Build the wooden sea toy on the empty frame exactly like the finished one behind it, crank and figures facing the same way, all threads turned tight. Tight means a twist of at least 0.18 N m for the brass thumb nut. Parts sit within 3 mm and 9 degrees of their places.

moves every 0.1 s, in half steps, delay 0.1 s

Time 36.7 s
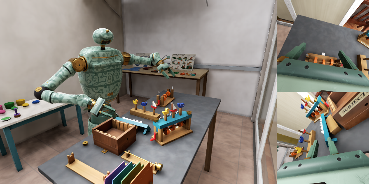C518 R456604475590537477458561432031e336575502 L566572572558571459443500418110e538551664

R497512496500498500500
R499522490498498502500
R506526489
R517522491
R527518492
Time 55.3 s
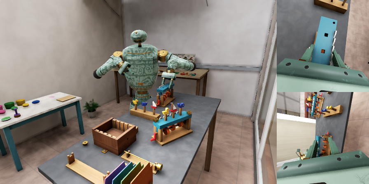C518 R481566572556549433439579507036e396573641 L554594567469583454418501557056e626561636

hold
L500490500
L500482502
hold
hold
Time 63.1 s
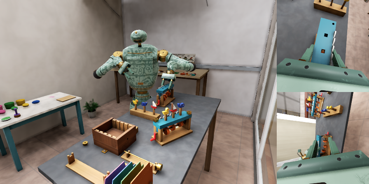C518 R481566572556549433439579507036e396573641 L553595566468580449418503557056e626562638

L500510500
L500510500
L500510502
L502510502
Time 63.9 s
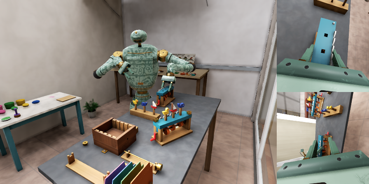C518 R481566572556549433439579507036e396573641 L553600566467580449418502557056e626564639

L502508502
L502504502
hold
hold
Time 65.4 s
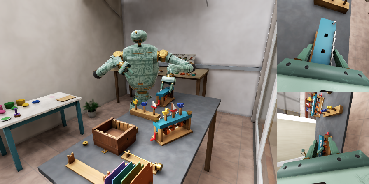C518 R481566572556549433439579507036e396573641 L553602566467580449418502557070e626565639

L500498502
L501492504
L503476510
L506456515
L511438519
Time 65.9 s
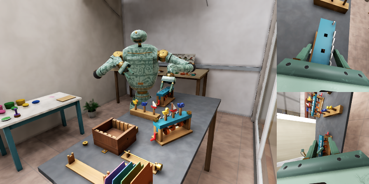C518 R481566572556549433439579507036e396573641 L553600566467580449418502557074e627564639

L509434519500496500497
L505448518503486504500
L498464512507474509497
L495482507510468511500
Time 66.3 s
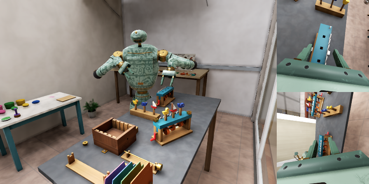C518 R481565572556549433439579507036e396573641 L555588570469579448415501553071e629557640

L493490505510466513496
L493494505510466513500
L493494505510466511496
L491494505510464511500
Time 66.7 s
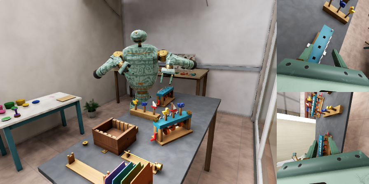C518 R481566572556549433439579507036e396573641 L554585571474580446405490531064e627557637

L491494505510464513496
L493494507508464513500
L493494507508464511496
L491494507510466511500
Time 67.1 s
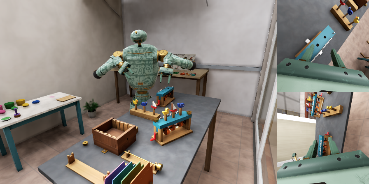C518 R481566572556549433439579507036e396573641 L552584572480582446402482508056e624558632

L491494505510466513496
L493494505510464513500
L493494507510464513496
L491494507510466511500
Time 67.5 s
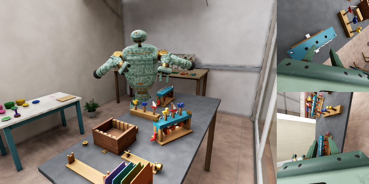C518 R481566572556549433439579507036e396573641 L550583573488584447406473478048e621557628

L493494507510468511500
L495494505507474509500
L497496505505482505500
hold
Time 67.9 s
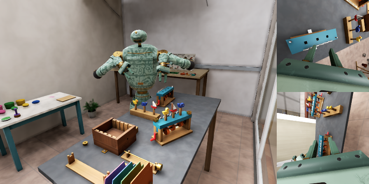C518 R481566572556549433439579507036e396573641 L549582574493586450416467456044e618556624

hold
hold
hold
B501498501
B502496502
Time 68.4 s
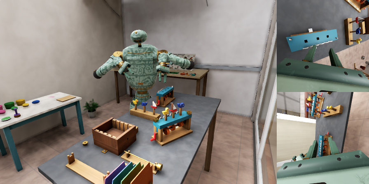C518 R481566572556549433439579507036e396573641 L549582574494587450418467453044e617555623

B503493503
B504491504
B505488506
B507486507
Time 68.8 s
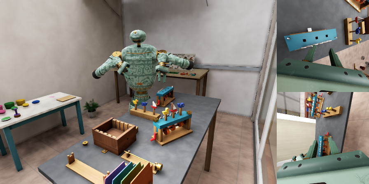C518 R480566571556549433439579506036e394573640 L547582574494587450418467452044e615555623

B508483509
B509481510
B510479511
B511477511
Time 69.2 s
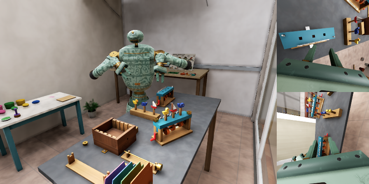C518 R476566568558549435439579505036e388573635 L543582573496587450420467450044e610555623

B512474513
B513471514
B515469516
B516467516
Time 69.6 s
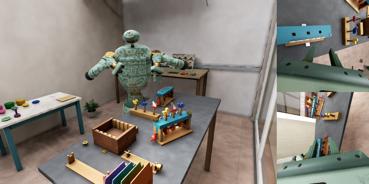C518 R470566564560549437439579503036e380573627 L537582571497587450421467448044e602555624

B517465517
B517463518
B518462520
B520460521
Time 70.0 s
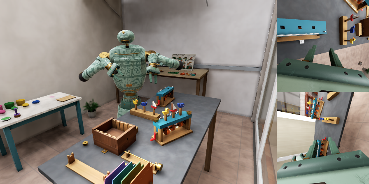C518 R461566556564549440439579499036e369573615 L528582567500587450424467443044e591555623

B521457522
B521455522
B522454523
B523453524
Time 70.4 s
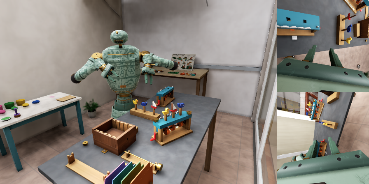C518 R452566547567549445439579495036e357573601 L518582562503587450428467439044e578555622

B524451525
B524449525
B525448526
B526447527
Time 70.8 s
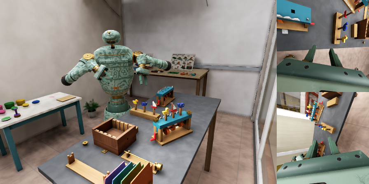C518 R444566537571549449439579492036e344573583 L508582556506587450432467434044e563555620

B527445528
B527444528
B528443528
B528443528
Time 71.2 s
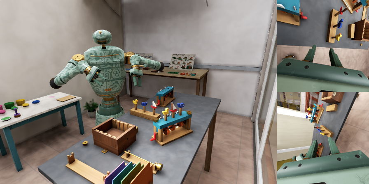C518 R433566523575549455440579486036e331573562 L495582547511587451438467428044e546555617

B529441530
B529440530
B530440530
B530440530
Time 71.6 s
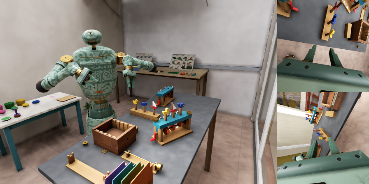C518 R423566508579549462442579481036e318573538 L483582538515587452445467423044e528555611

B530440531
B529439531
B530439531
B530439531
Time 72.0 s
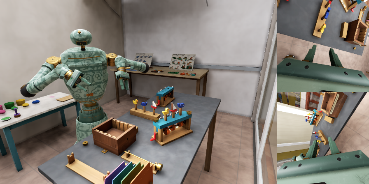C518 R415566492582549469444579476036e308573512 L472582527519587454452467419044e510555604

B531438531
B530438531
B530439531
B530439531
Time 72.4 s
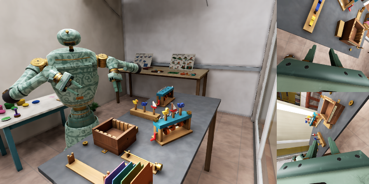C518 R408566474584549477446579471036e299573485 L462582514523587456459467415044e493555595

B530439531
B530439530
B529440530
B529441530
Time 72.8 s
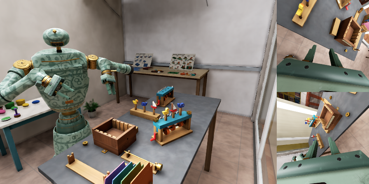C518 R403566457586549484449579466036e294573458 L453582502527587458467467411044e476555584

B529441530
B528442529
B528443528
B527445527
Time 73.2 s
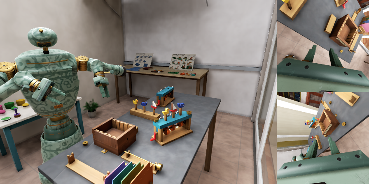C518 R400566442587549491452579463036e290573431 L446582490530587460474467409044e461555573

B526446527
B526447527
B525448527
B525449526
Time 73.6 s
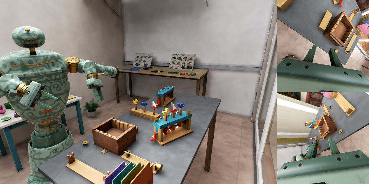C518 R397565424587549499455579458036e289573407 L439582476534587463482467407044e449555561

B524451524
B523453523
B522454523
B521456523
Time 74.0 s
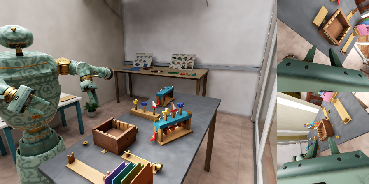C518 R396566409587549505458579455036e290573384 L435582464536587465489467406044e438555550

B520458522
B520460520
B519461519
B517463518
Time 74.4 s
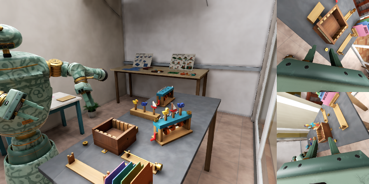C518 R397565397587549510461579453036e292573365 L432582454538587468495467406044e429555539

B516465517
B515468516
B515470515
B514472515
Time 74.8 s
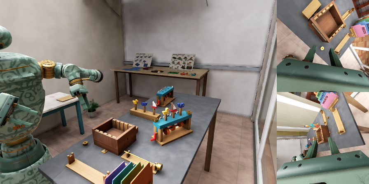C518 R397566386586549514463579451036e294573349 L429582446540587470499467405044e423555530

B512474513
B511476512
B510479510
B509481509
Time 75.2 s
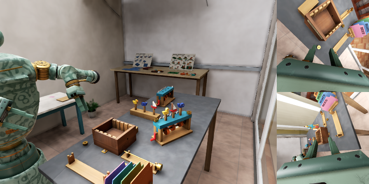C518 R398565379586549518465579450036e297573337 L428582439541587471503467406044e418555523

B507484508
B506486507
B505489506
B504491505
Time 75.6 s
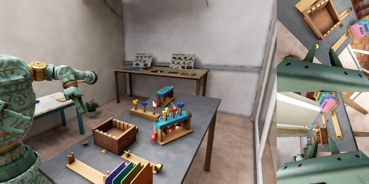C518 R399565374585549520466579449036e299573330 L427582435542587472505467406044e415555519

B503494503
B502496502
hold
hold
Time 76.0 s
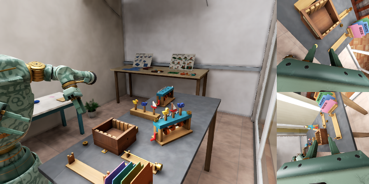C518 R399566373585549520467579449036e300573327 L427582434542587473506467406044e414555517

L498502500
L500516498505500507500
L499532494510500515500
L499548490513500522500
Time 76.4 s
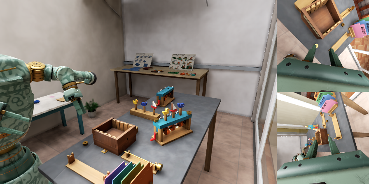C518 R399565373585549520467579449036e300573327 L427584434539589475507470405044e414555516

L499560490518500528500
L496566488519500530500
L496566488519498530500
L496566488519498530500
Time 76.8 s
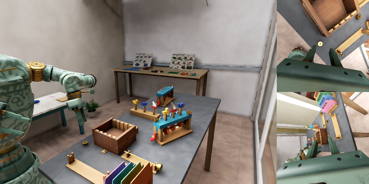C518 R399566373585549520467579449036e300573327 L427597431521597486512484402044e415558510

L499560490518500528500
L499550492515500522500
L497534494511500517500
L497516496
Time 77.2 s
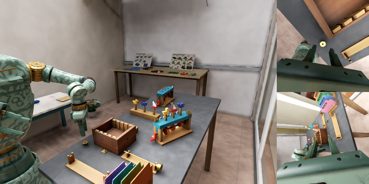C518 R399566373585549520467579449036e300573327 L427609429502600499514498401044e416562501

hold
hold
hold
L498518500
L498538500502498500500
